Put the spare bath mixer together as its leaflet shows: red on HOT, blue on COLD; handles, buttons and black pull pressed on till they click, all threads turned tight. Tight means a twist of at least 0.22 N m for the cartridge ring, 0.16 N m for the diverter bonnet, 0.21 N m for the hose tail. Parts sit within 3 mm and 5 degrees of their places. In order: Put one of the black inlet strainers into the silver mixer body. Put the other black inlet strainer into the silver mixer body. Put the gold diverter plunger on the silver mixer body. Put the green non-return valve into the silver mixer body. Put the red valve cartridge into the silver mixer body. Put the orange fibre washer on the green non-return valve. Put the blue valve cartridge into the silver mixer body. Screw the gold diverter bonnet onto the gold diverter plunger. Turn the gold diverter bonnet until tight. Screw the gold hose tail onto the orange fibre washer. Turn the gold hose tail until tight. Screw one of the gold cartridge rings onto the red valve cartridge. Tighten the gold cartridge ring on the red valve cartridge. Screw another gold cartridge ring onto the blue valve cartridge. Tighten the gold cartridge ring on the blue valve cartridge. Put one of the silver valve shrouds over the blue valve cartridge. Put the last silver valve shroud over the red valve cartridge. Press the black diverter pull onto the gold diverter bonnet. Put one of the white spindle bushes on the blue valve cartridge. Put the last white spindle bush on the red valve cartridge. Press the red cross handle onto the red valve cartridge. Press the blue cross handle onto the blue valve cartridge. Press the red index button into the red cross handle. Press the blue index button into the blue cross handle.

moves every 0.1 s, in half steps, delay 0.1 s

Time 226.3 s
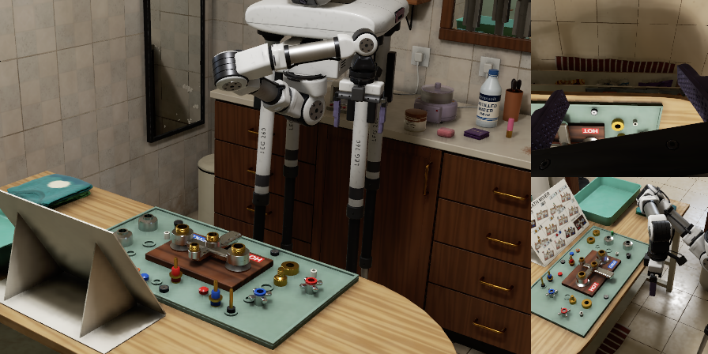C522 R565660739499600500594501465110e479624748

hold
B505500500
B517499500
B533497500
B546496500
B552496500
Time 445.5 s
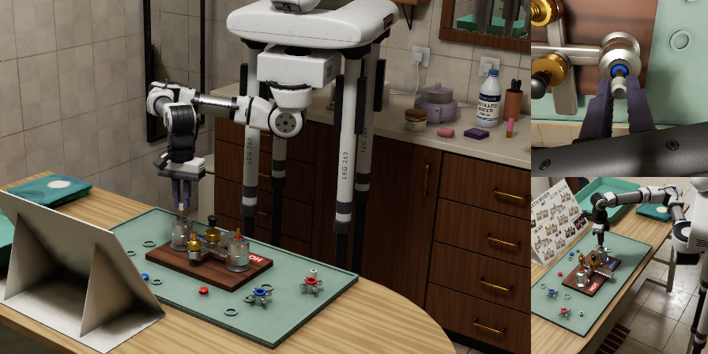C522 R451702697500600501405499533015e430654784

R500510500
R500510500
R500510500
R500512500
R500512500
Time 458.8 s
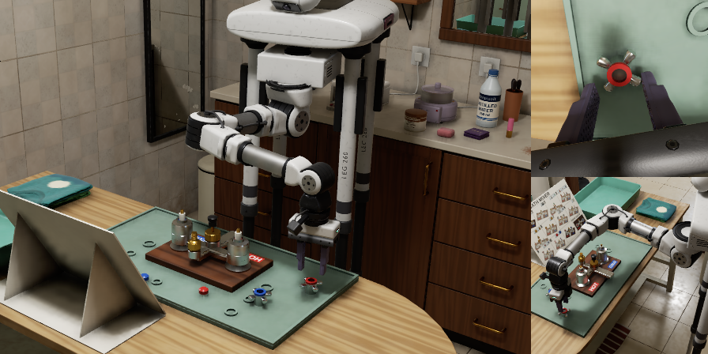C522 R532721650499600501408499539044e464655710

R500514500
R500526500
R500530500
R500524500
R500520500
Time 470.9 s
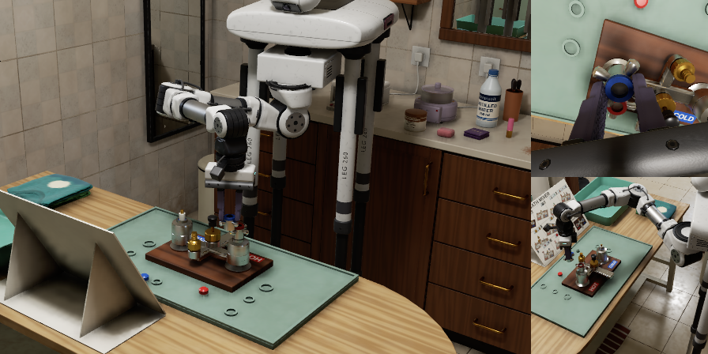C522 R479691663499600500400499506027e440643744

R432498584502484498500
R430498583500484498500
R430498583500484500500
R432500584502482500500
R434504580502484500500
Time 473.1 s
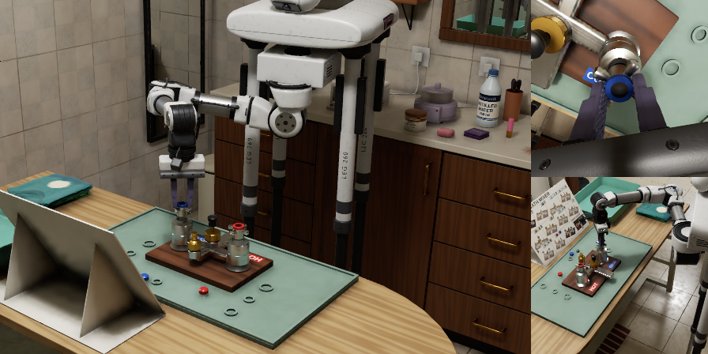C522 R451701697499600501401499483027e430654784

R500512500
R500516500
R500514500
R500516500
R500522500
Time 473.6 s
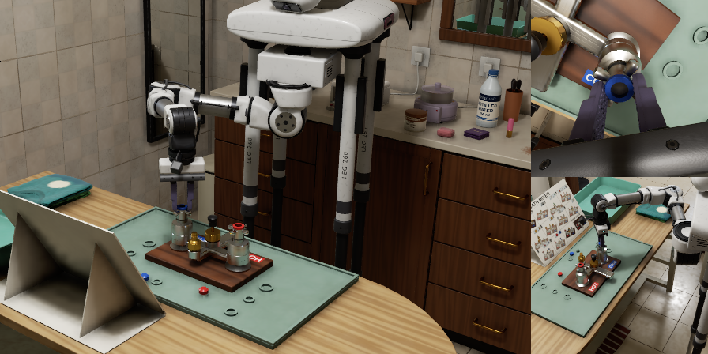C522 R451703697499600501401499483027e430655784

hold
hold
R500508500
R500498500
R500494500
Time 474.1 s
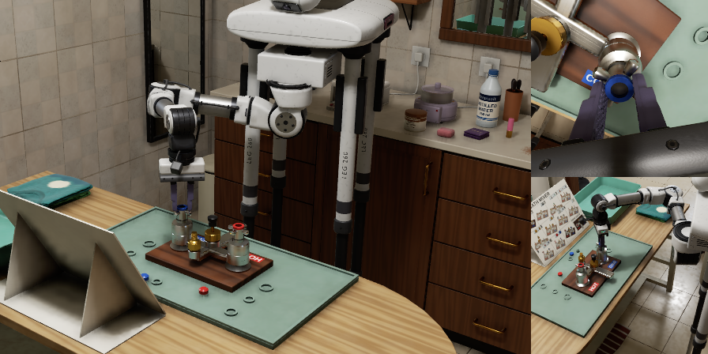C522 R451703697499600501401499483027e430655784

hold
hold
R500498500
hold
hold
hold
R500500500
hold
hold
hold
R500500500500500500513
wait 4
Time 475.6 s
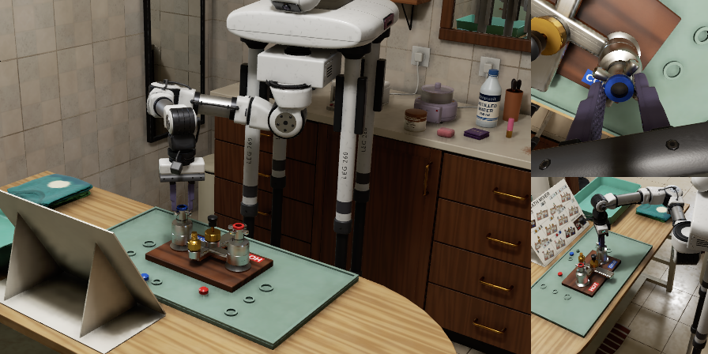C522 R451703697499600501401499483038e430655784

hold
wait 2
R500476498
R503456490
R513458463
R522476435
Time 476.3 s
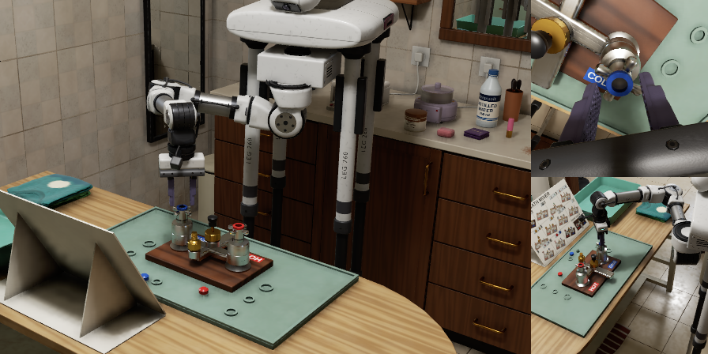C522 R451699696499600501401499483040e430652783

R528498416
R530514410
R530524408
R528530410
R528538412
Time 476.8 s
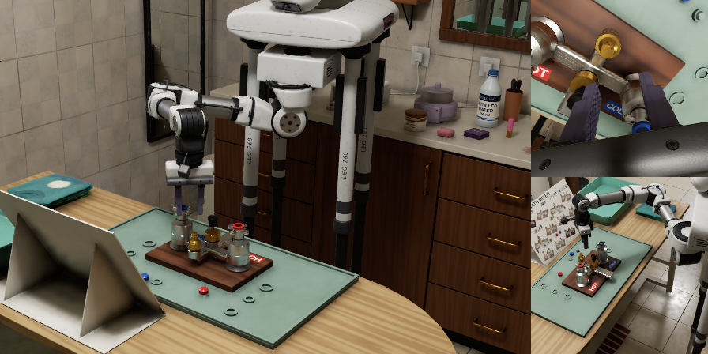C522 R459699672499600502401499483040e434651756

R528546416498500500500
R525554420
R523560423
R523562429
R518560439
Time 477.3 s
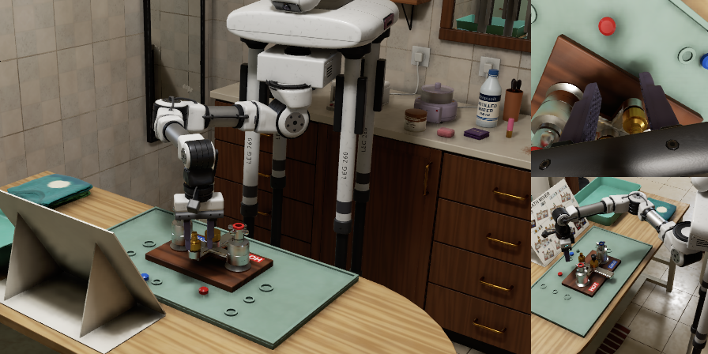C522 R466711653499600502401500483040e440656739

R511554463
R503544482498500500500
R500526496
hold
hold
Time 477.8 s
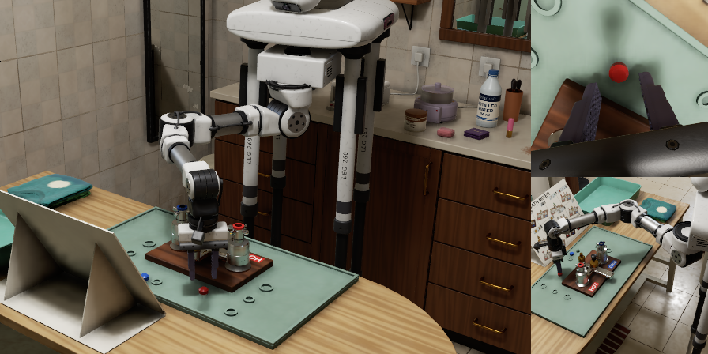C522 R468724644500600501401500483040e444662731

hold
R500516500
R502530500
R502534502
R500530502
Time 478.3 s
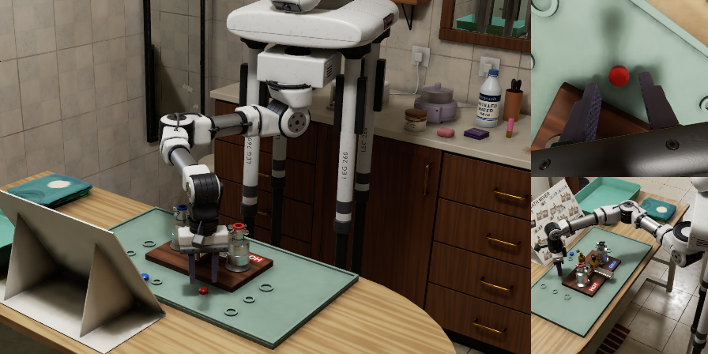C522 R469727644499600501401500483040e444664731

R500524500
R500518500
R500510500
hold
hold
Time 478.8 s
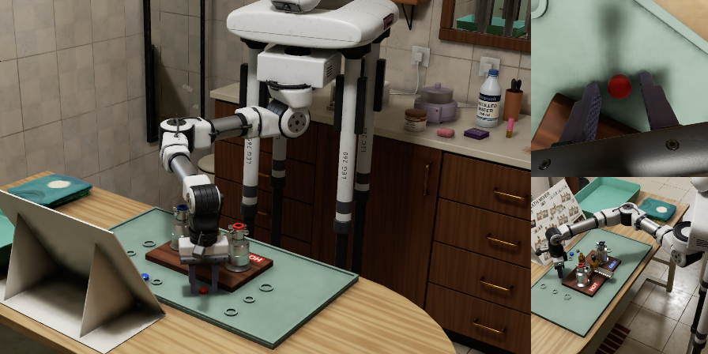C522 R469733644499600501401500483040e444666731

R500500500500500500470
hold
hold
hold
hold
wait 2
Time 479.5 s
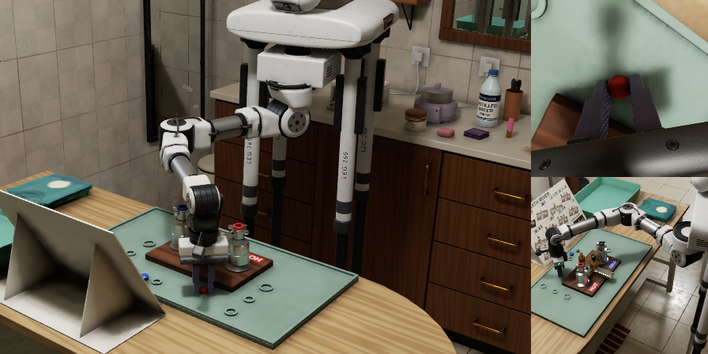C522 R469733644499600501401500483021e444666731

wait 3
R502476502
R506450506
R513426519e493472510
R520414529e489464521
R529410542
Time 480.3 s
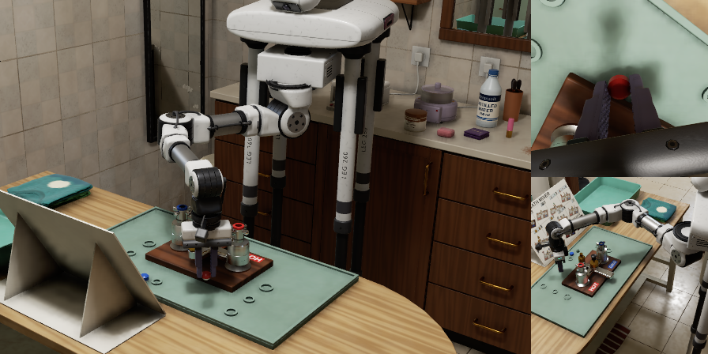C522 R471721647499600501401499483021e443662732

R535412548
R539414553
R540420557
R546440567
R549464571
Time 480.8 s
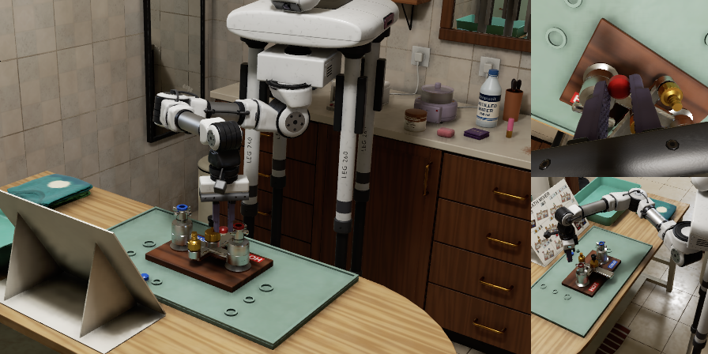C522 R481697662499600500401499483021e440648742

R540494557
R526514534
R513516515
R504506504502500500500
hold
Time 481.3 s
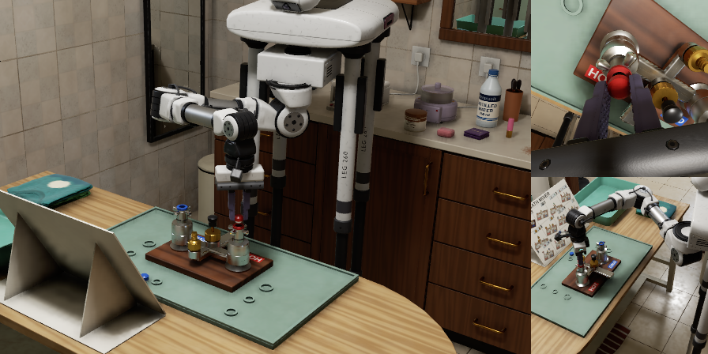C522 R487697671499600501401499483021e438648746

hold
R500510500
R500520500
R500524500
R500520500
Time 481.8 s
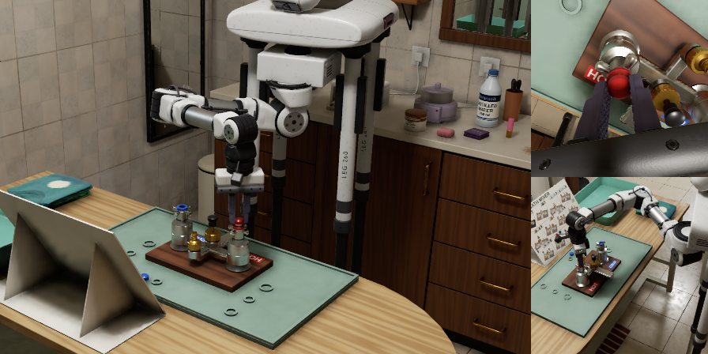C522 R487701671499600501401499483021e438649745

R500510500
hold
R500502500
R500498500
hold
hold
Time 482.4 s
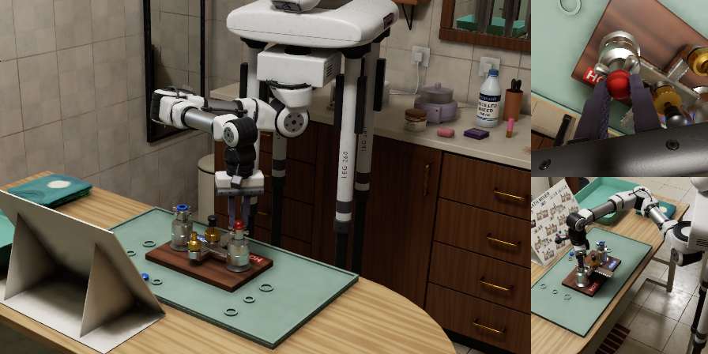C522 R487701671499600501401499483021e438650746

R500498500500500500513
hold
hold
hold
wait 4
R496480500500500500505
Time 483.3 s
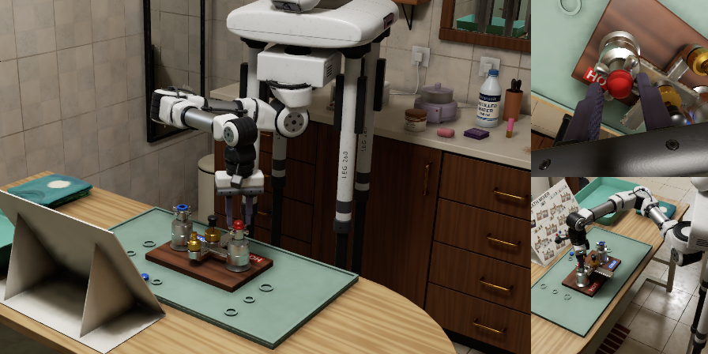C522 R487701671499600501401499483034e438649746

R484462497
R455464489500498500500
R427480483
R411500478500498500500
R405516478500498500500
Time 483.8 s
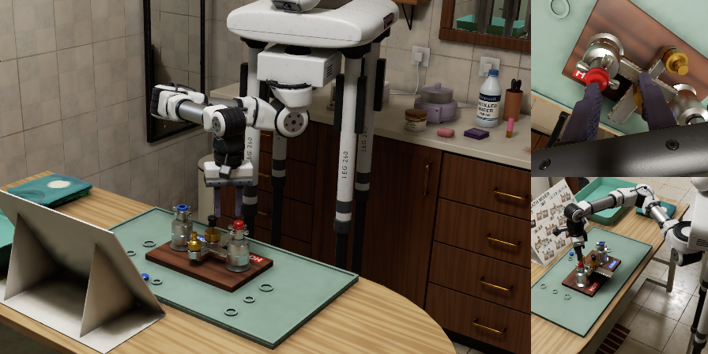C522 R476694668499600501402500482039e437648749

R403526477500496500500e491528511
R405534480
R409544480498498502500
R415550480498498502500
R421560481
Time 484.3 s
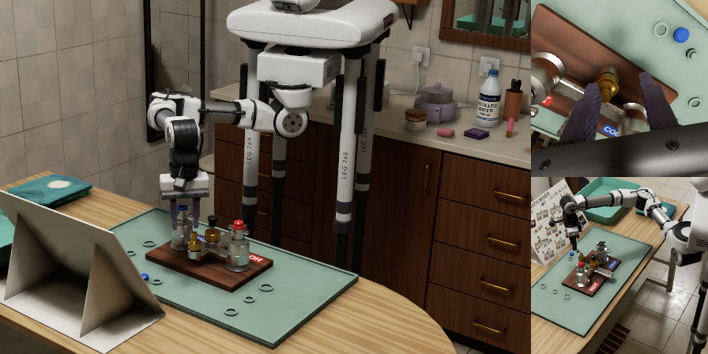C522 R451703663500600501402500479039e435655751

R425564481500498502500
R431566483500496502500
R437564486
R457554489498498502500
R476540492
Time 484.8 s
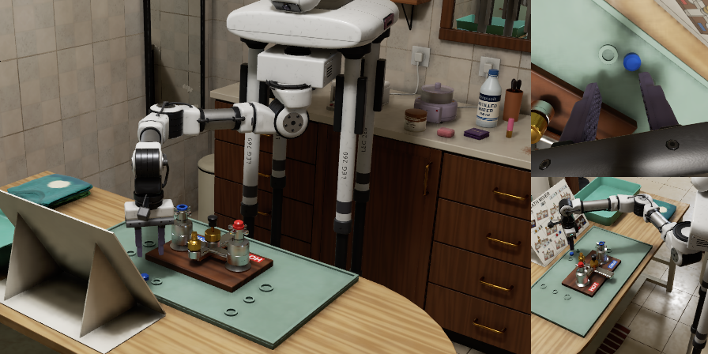C522 R434719659500600502403500477039e435662749

R490522497
hold
hold
hold
R504514500500498498500
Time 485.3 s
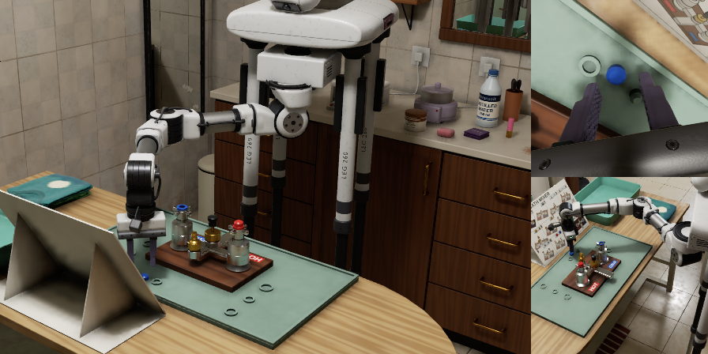C522 R431724658499600501403499477039e435664748

R504528502502496498500
R504532502
R502528502500498500500
R502522502
R500516500
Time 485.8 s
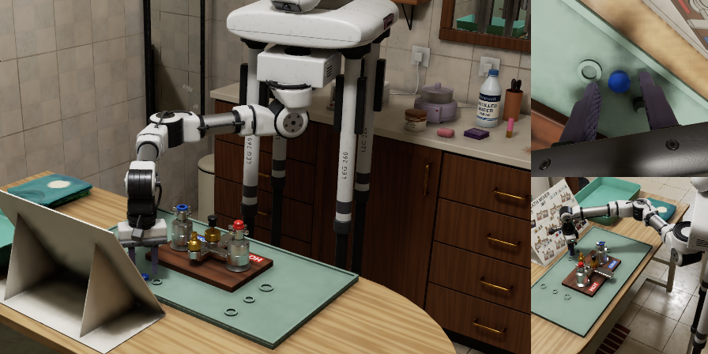C522 R432731659500600502403500474039e435668748

R500508500
hold
R500500500500500500471
hold
hold
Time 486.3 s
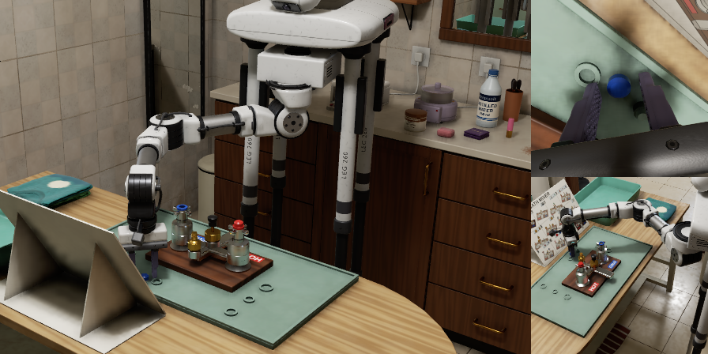C522 R432733659500600502403500474034e435668748

hold
hold
hold
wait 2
R504482506
R507460515
